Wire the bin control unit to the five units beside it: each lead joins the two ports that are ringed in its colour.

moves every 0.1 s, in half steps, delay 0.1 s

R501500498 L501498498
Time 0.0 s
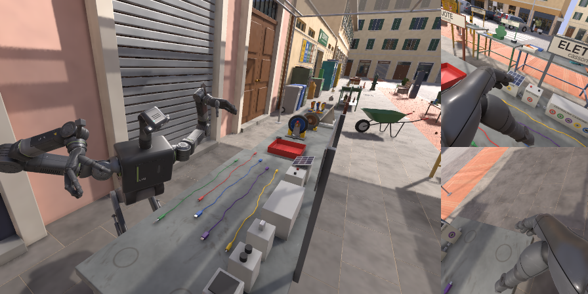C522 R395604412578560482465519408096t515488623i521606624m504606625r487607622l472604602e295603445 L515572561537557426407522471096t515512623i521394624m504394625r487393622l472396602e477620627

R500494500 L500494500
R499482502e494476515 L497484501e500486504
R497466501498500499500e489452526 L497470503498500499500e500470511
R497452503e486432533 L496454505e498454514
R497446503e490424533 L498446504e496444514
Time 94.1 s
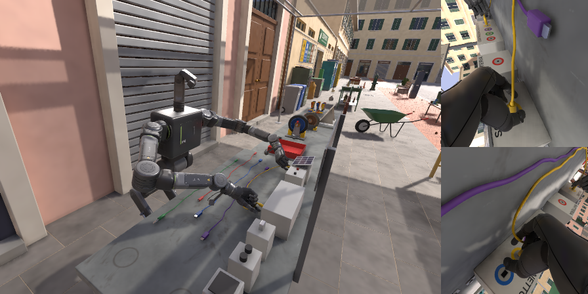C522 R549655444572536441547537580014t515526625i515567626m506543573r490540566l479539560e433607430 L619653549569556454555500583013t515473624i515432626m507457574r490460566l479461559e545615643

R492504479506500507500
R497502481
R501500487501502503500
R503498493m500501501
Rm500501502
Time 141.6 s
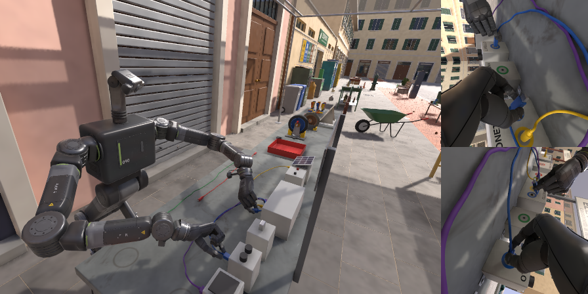C522 R509651383573550454553500585000t515536625i517556626m507543574r490540566l479539559e386618366 L545649439556575465552500585005t515467624i516439625m507455562r490457556l478458551e501613545

Rt500505500i500499499
Rt500505498i501492497
Rt501515495i503482494m500500498r500500498l500500498
Rt502522491i504474490m500500497r500500497
Rt502524490i504474489m500500497l501500497
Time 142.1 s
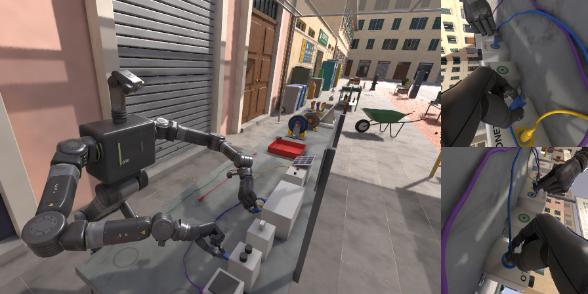C522 R509651383573550454553500585000t516537625i517554626m507543573r490540565l479539558e386618366 L545649439556575465552500585005t515467624i516439625m507455562r490457556l478458551e501613545

R501498498m500500497r500500497
R504498495i504475488m500500497r500500497l501501497
R507498494t502523491i504477490m500500497
Rt502525489i504475488m500500497r500500497l500500498
Rm500500497l500500498
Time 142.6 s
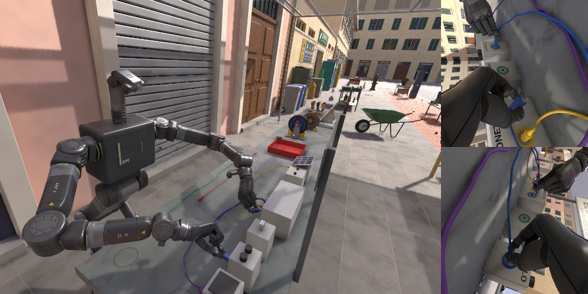C522 R509651383573551454553500585000t515537625i516553626m507543568r491540560l479540554e387618366 L545649439557575465552500585006t515467624i516439625m507455562r490457556l478458551e501613545

Rm500500497r500501497l500500498
R505496493t502525490i504475488m500500497l500501498
hold
Rm500501499r499501499l500501499
hold
hold
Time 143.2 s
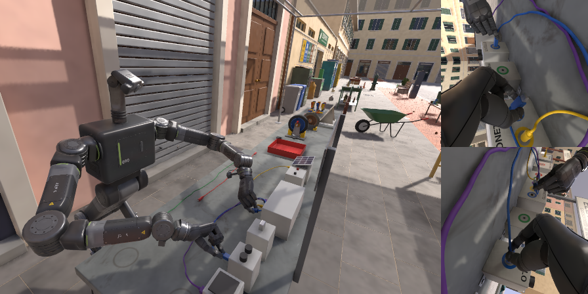C522 R509651383573551454553500585000t515537625i517553626m507544563r490542557l479541551e387618366 L545649439557575465552500585006t515467624i516439625m507455562r490457556l478458551e501613545

R508494492m500501499r500501499l500501499
R509494489
R512494488
R513496486
R514496487
R515496485
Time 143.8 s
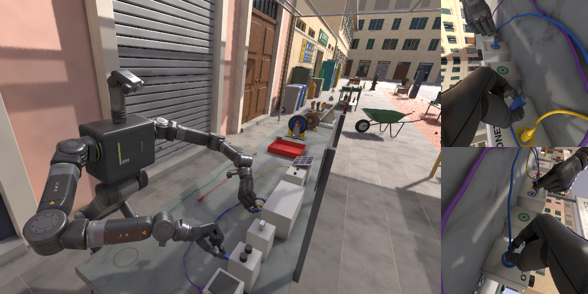C522 R509650382573551455553500585000t516537625i517553626m507545562r490542556l478542550e388617365 L545649439557575465552500585006t515467624i516439625m507455562r490457556l478458551e501613545

R517496481
hold
hold
R511498490
R503498497
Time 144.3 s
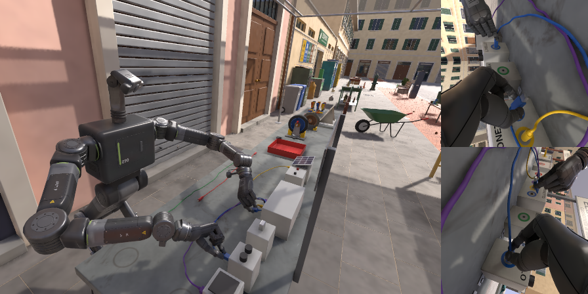C522 R509650382573551455553500585000t516537625i517553626m507545562r490542556l478542550e388617366 L545648439557575465552500585006t515467624i516439625m507455562r490457556l478458551e501613545

R498500504499500497500
R494500508
hold
R498498504
Lt500491498
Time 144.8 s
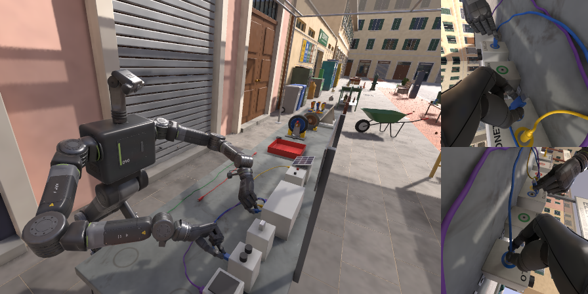C522 R509651383574550454553500585000t514537625i516552626m507545562r490542556l478542550e387618365 L545649439556575465552500585005t515467624i516439625m507455562r490457556l478458551e501613545

Lt500492498i501507498
hold
hold
R498496504t503522491i504479490m500500501r500501501l500500501 L471458522500502500500
R496496505t502509496i502493496m500499505r500500503l501498502 L445424546502506501500
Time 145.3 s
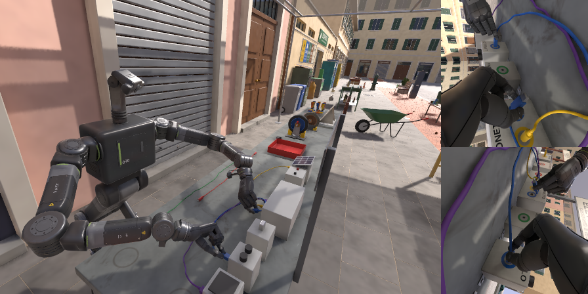C522 R509651383574550454553500585000t514537625i517552626m507545563r490543556l478542551e387618366 L543647440556575465553500585005t515467624i515438625m507455562r490457556l478458551e501612547

R493494506t501494499i499510499m500501507r500498508l501497505 L443422567506522502500t500491498i501509498e495458563
R493494506t500489500i498515500m500499509r500498505l501498507 L457450575511540505500t501490497i502511497
R491492507t501488500i498517500m500499507l500499506 L472472581513552506500t501488496i502513496
R489490504t500492500i499509500r500500502 L480486587515558506500t501486496i502514495
R487482505504500506500t500498500l500500502 L484494589515558506500t501484495i502516494
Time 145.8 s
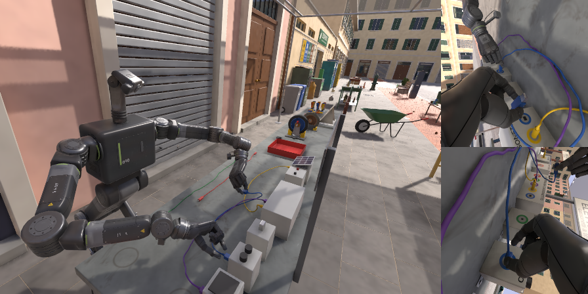C522 R508649384574550454553500585017t515525624i515569625m507544574r490541563l479539559e386618365 L533635458541580456577495563005t514467624i515439625m507455562r490457556l478458551e499605560

R483470508507500514500r500500502 L483496591515556506500t502483494i503517493
R481462509510500517500r500500502e503452488 L483496591515556506500i503517494
R479460513510500517500 L485496591515556506500
R480462511511500516500 L484500587515556506500
R483466510511500516500 L485510585515556506500
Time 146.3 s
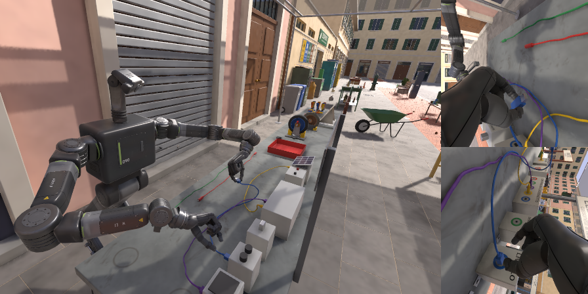C522 R504643387567561458553500585016t515525624i515569625m507544574r490541565l479539560e386611363 L529635479518586452597494524004t514466624i516439625m507455562r490457556l478458551e498603562

R487476505 L488524580515558506500
R495488502502500505500 L493542573515556506500
L495560561515552506500e508508475
L497570547513544506500
L498574534510528502500
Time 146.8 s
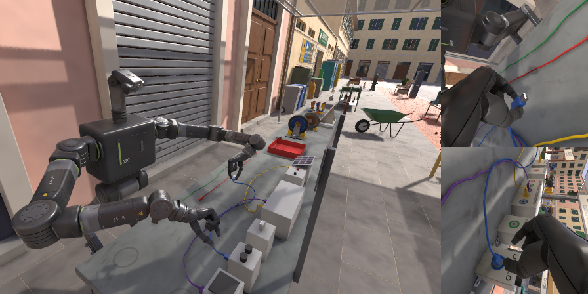C522 R502639388563567461553500585016t515525624i515569625m507544574r490541566l479539560e386607362 L527645497492591459597498478004t514466624i516439625m507455562r490457556l478458551e499604559

L497570523
L496556514t502486496i502515495
L497540507500500500500t501492498i501509497
L497520501t501497499i501503499
L498506499t500500499i500499500
